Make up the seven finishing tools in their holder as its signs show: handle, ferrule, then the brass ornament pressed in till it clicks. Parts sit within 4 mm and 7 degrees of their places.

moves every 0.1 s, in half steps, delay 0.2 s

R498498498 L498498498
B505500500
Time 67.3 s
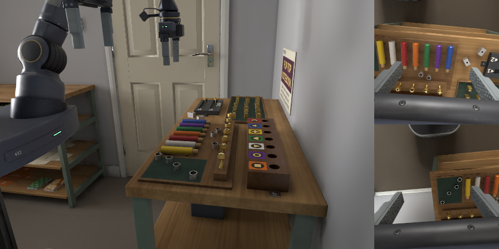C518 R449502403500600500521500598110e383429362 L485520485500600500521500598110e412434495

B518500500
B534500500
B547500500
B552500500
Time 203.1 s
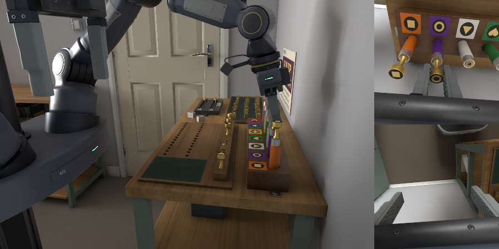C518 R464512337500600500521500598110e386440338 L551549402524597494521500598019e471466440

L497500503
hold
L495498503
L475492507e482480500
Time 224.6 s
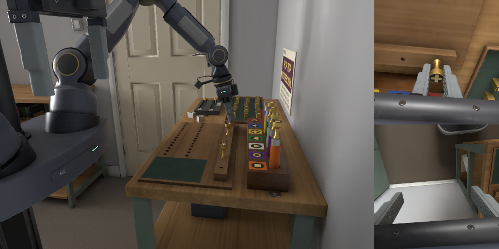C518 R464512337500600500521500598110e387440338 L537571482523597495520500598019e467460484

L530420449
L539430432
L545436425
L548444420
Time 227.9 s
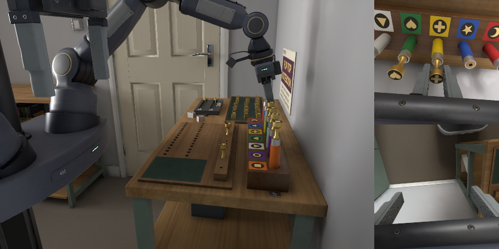C518 R464512337500600500521500598110e387440338 L560549445524597495520500598019e474464462

hold
L498504500
L498508500500500500513
L498506500
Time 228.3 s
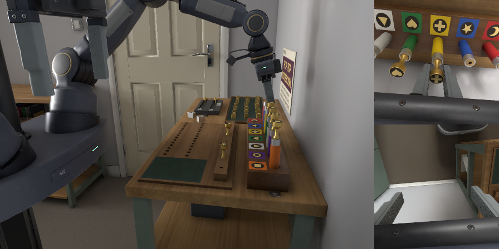C518 R464512337500600500521500598110e386440338 L560548445524597495520500598019e474464462

hold
hold
L492498502
L471494506500502500500
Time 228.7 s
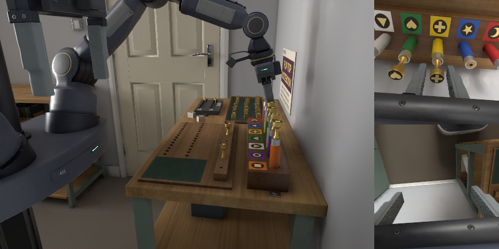C518 R464512337500600500521500598110e386440338 L560549445524597495520500598032e474464462

L446488506
L425490486500508500500
L413498459500516500500
L415508437500520502500
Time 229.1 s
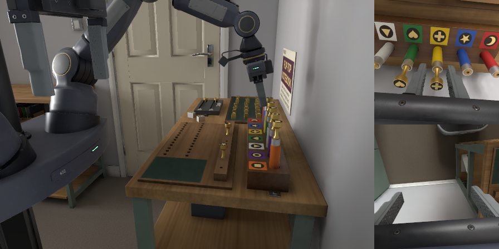C518 R464512337500600500521500598110e386440338 L553548445524597495522500598032e470460464

L420516425500520502500
L430522421500520500500
L435526418500520500500
L439532417500520502500
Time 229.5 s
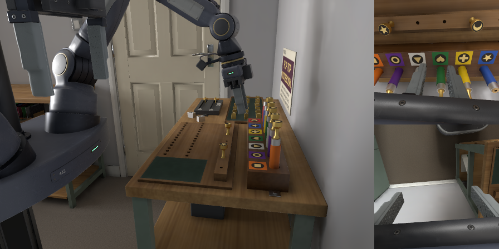C518 R464512337500600500521500598110e387440338 L536550431523597492535500594032e461452463

L443540418500520502500
L461542441500514500500
L476540464
L489526486498502500500
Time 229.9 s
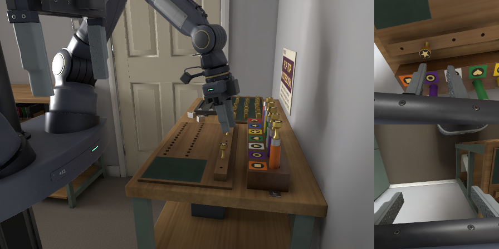C518 R464512337500600500521500598110e387440338 L524558414521597489548500587032e460452455

hold
hold
hold
L498518500
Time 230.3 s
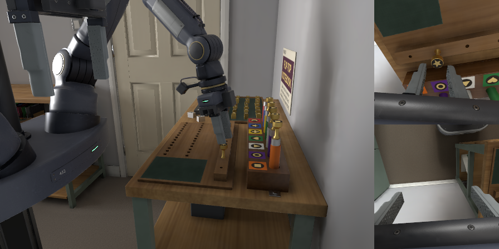C518 R464512337500600500521500598110e387440338 L522563411521597488550500587032e462454452

L500538500
L500544502
L498534502
L498518502
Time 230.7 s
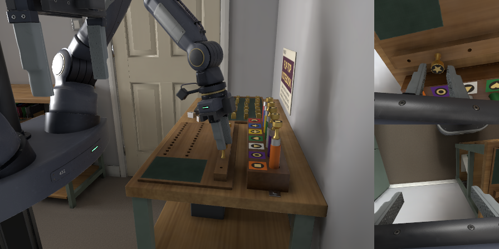C518 R464512337500600500521500598110e386440338 L522568411520597488550500587032e463455450

hold
hold
L498498500502500500478
hold
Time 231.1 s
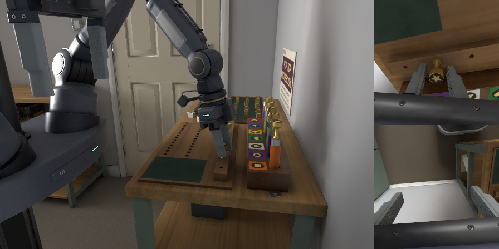C518 R464512337500600500521500598110e386440338 L522571411521597488550500587032e466457449

hold
hold
hold
hold
hold
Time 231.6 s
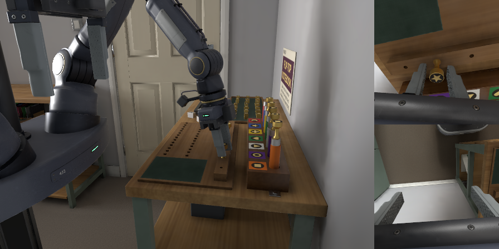C518 R464512337500600500521500598110e386440338 L522571411521597489550500587032e465457448

hold
L498494502
L501472504
L504446509
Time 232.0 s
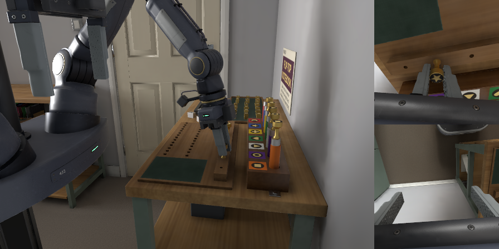C518 R464512337500600500521500598110e387440338 L522571411521597489550500587019e465457448

L520428526500496498500
L539422547498490500500
L550426563500488500500
L558432567500486500500
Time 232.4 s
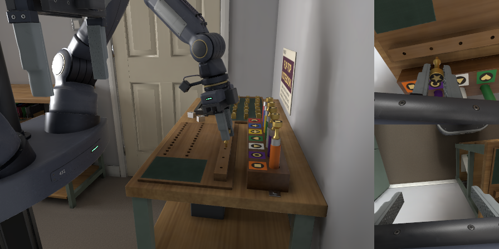C518 R464512337500600500521500598110e386440338 L525560415522597489548499588019e462454453

L558442569500486500500
L561446575500486500500
L564450578500484500500
L566454578500484500500
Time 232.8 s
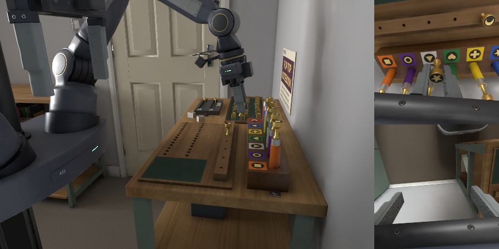C518 R464512337500600500521500598110e387440338 L538546429522597491539500592019e461452461

L566462576500486498500
L566472578502486498500
L564490578502486500500
L561506573500488500500
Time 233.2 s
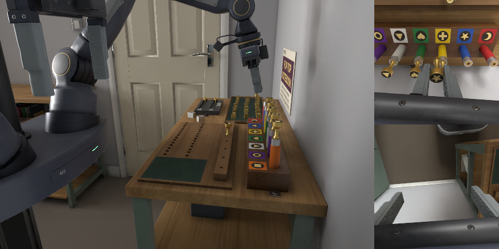C518 R464512337500600500521500598110e386440338 L552537446523597493529500596019e465455466

L542526550500492498500
L520538526500496498500
L506528509
hold
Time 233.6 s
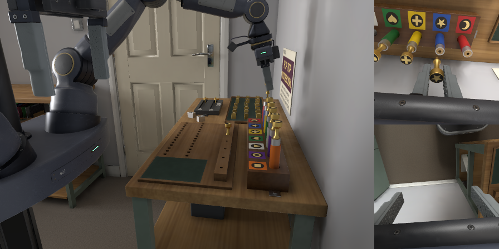C518 R464512337500600500521500598110e386440338 L563540458523597495521500598019e473463469

hold
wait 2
L498506500
L496512501502500500500
L496516501
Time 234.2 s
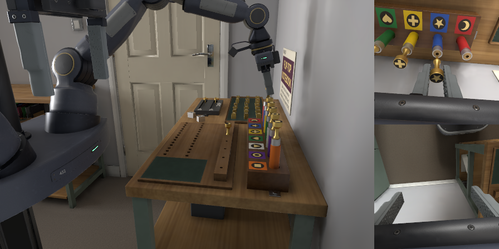C518 R464512337500600500521500598110e386440338 L564543459524597495521500598019e474465470

L498514500
L498516500
L498516500
L496518501
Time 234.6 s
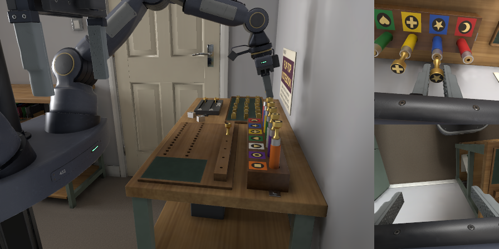C518 R464512337500600500521500598110e386440338 L563546459524597496521499598019e475465469

L496520501
L494520501
L494524501
L494526501
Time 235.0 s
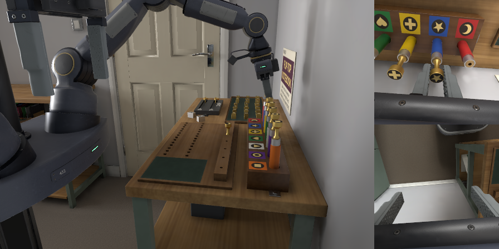C518 R464512337500600500521500598110e386440338 L563549459524597496521499598019e475466469

hold
L496514501
L496502501
L498494502
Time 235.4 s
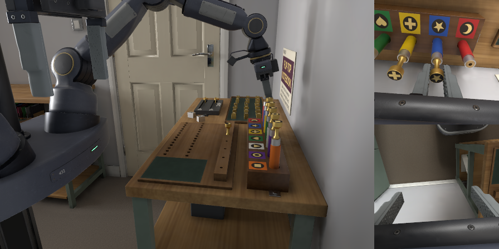C518 R464512337500600500521500598110e387440338 L563549459525597496521499598019e475466469

L498490502
L498488500
hold
hold
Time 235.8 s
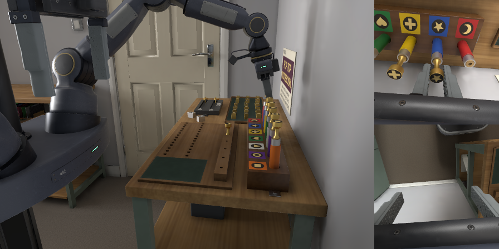C518 R464512337500600500521500598110e387440338 L564549459524597496521499598019e475466469

hold
L498502500
L498506500500500500513
L498506500
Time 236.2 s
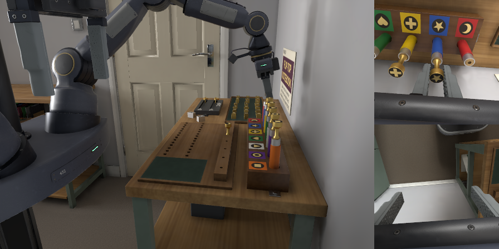C518 R464512337500600500521500598110e386440338 L563548459524597496521499598019e475466469

hold
hold
hold
hold
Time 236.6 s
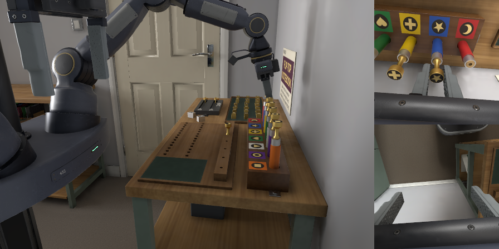C518 R464512337500600500521500598110e386440338 L563549459524597496521499598028e476466469

L494498501
L475494506500504500500
L455488508500512500500
L449490503500528500500
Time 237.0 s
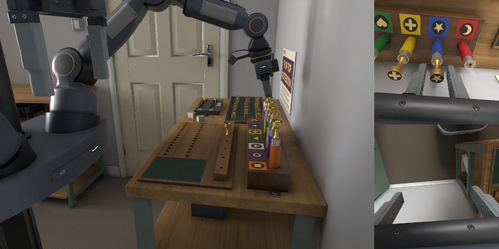C518 R464512337500600500521500598110e386440338 L563549459524597496521499598032e475466469

L454498498500546500500
L460506496500554500500
L462510494498556500500
L463512492498554500500
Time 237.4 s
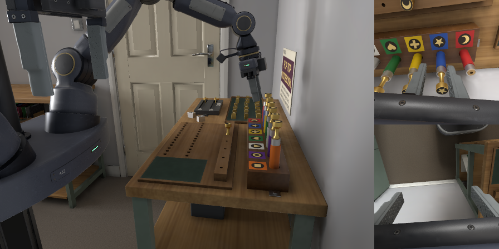C518 R464512337500600500521500598110e386440338 L554548460522597491540499592032e469460474

L465512491500554500500
L465512491500554500500
L463514490500556500500
L463516490500556500500
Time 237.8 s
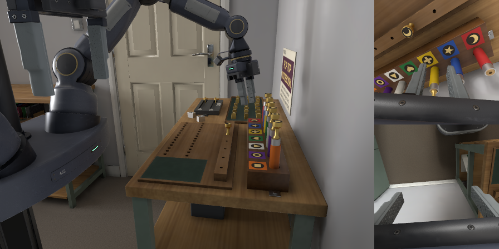C518 R464512337500600500521500598110e387440338 L546551458516597482576499565032e467459481

L465516491500556500500
L465516491500554502500
L467518491500554500500
L467520491500556500500
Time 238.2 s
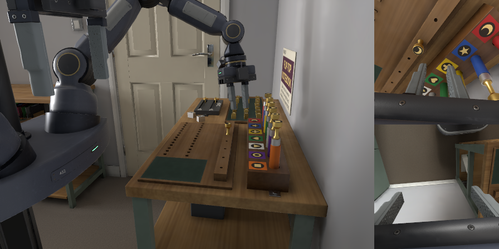C518 R464512337500600500521500598110e387440338 L539554456507597477596499529032e467461486

L468522493500554500500
L472526492500542500500
L476528493500530500500
L485518495500516500500
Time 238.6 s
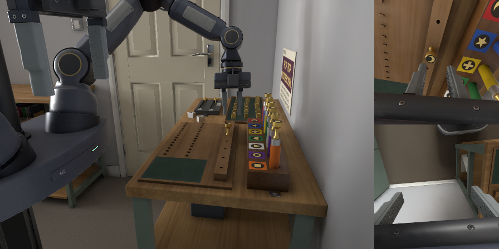C518 R464512337500600500521500598110e387440338 L532559454498597476599500489032e468463489

hold
hold
hold
L498518500
L500538500
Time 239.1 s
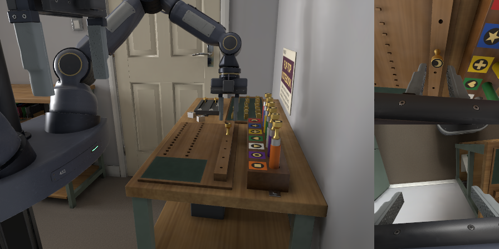C518 R464512337500600500521500598110e386440338 L530563453495597476598500479032e469465490

L500544500
L500532500500500500478
L498518500
hold
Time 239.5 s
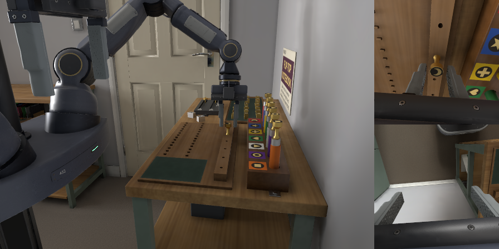C518 R464512337500600500521500598110e387440338 L530569453495597477598500479032e472468489

hold
hold
L498498498
L498494498
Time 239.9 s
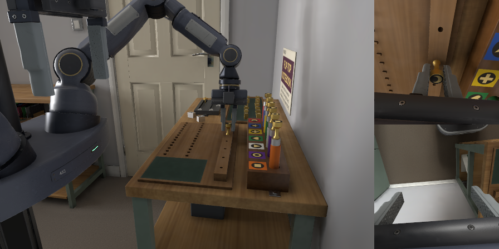C518 R464512337500600500521500598110e386440338 L530571453495597477598500479020e473469490

L500470500500498500500
L502444502500492500500
L510434506500474500500
L519438510500456500500
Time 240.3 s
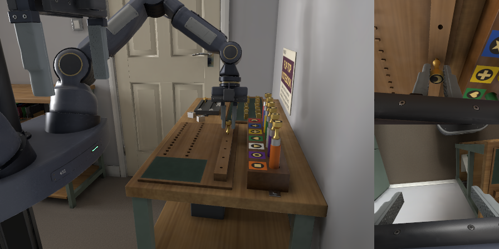C518 R464512337500600500521500598110e386440338 L530568453495597477598500481019e472468489

L530446514500446500500
L535452519500442500500
L537458521500442500500
L540462522500444500500
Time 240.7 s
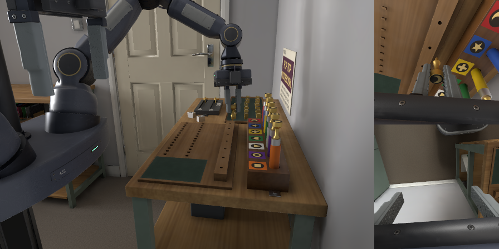C518 R464512337500600500521500598110e386440338 L535555455503597476599500513019e467462488

L544464523500444500500
L544466525500442500500
L545472527500444498500
L547474529500442498500
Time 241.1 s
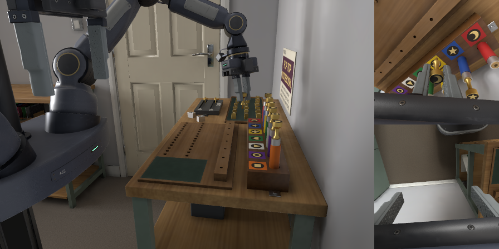C518 R464512337500600500521500598110e387440338 L544547460512597479585500552019e466459486

L547476527500444500500
L549478526500444500500
L549484528500444500500
L550488530502444498500
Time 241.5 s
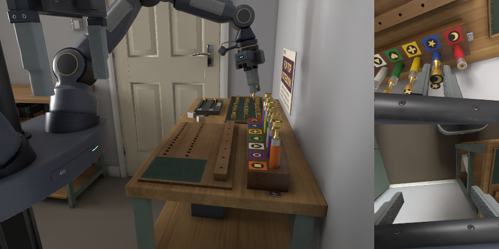C518 R464512337500600500521500598110e386440338 L553543466519597485560500580019e468460482

L543502528502458500500
L535512521500474500500
L519512514500488500500
L505504505500496498500
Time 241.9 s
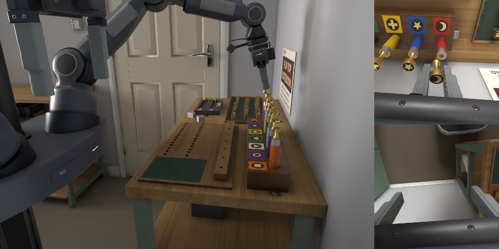C518 R464512337500600500521500598110e386440338 L565542472523597494524500597019e474465477

hold
hold
L496506501502500500500
L494514501504500499500
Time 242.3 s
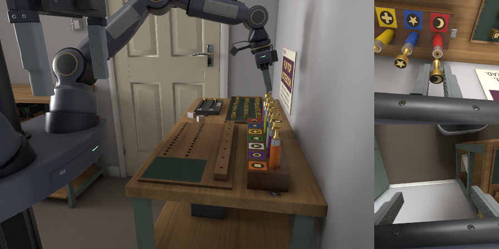C518 R464512337500600500521500598110e386440338 L567543473524597495521500598019e476468477

L496516501
L498514500
L498516500
L498516500
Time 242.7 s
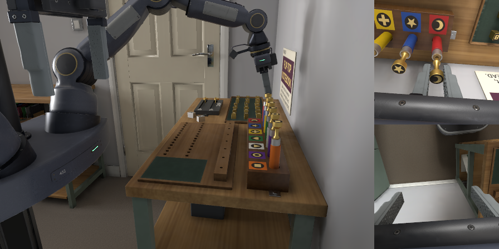C518 R464512337500600500521500598110e386440338 L566545473524597497521498598019e476468476

L496518501
L494520501
L494520501
L494526501
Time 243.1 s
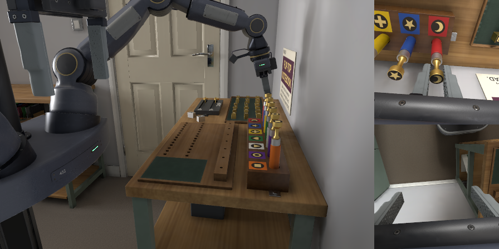C518 R464512337500600500521500598110e386440338 L566549473525597497521498598019e477469476

L494524501500500502500
hold
L496514501
L496504501
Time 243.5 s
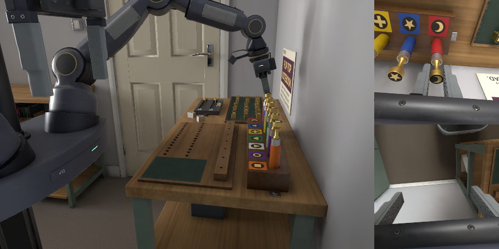C518 R464512337500600500521500598110e387440338 L566549473526596497521498598019e477468476

L496496501
L496490501
L498488500
hold
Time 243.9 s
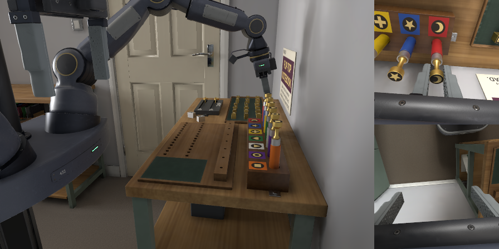C518 R464512337500600500521500598110e387440338 L566549473525597497521498598019e477469476

hold
hold
L498502500
L498506500500500500513
L498506500
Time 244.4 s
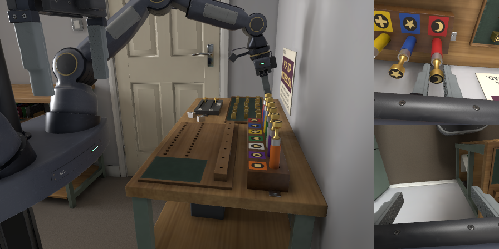C518 R464512337500600500521500598110e386440338 L566548473524597497521498598019e476468476

hold
hold
L492496500
L470492502
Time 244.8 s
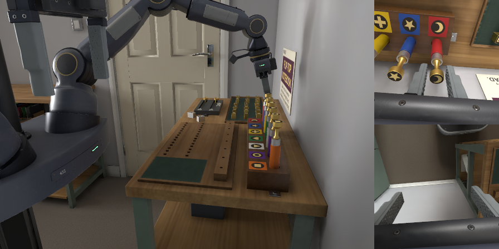C518 R464512337500600500521500598110e386440338 L566549473524597497521498598032e477469476

L442484508e460452505
L417476514
L399472518
L392472521
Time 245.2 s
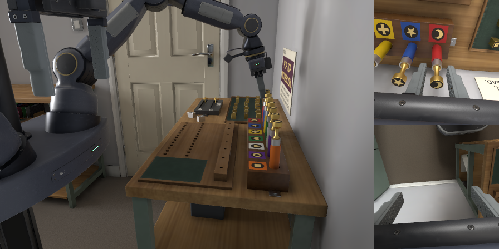C518 R464512337500600500521500598110e386440338 L560548474524597497521498598032e472463477

L396474522
L397476524
L399478524
L414484521
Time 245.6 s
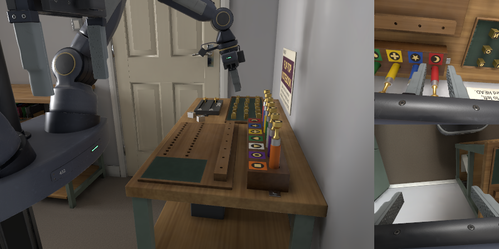C518 R464512337500600500521500598110e387440338 L539542478525597497521498598032e454449482

L434492514
L465498508
L486498503
hold
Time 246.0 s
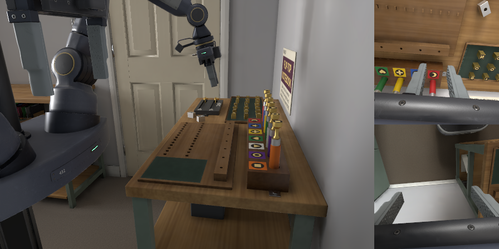C518 R464512337500600500521500598110e387440338 L521539483525597497521498598032e439443487

hold
hold
hold
hold
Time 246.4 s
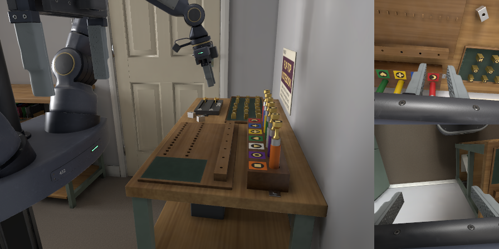C518 R464512337500600500521500598110e387440338 L519539483524597497521498598032e437443487

hold
hold
hold
hold
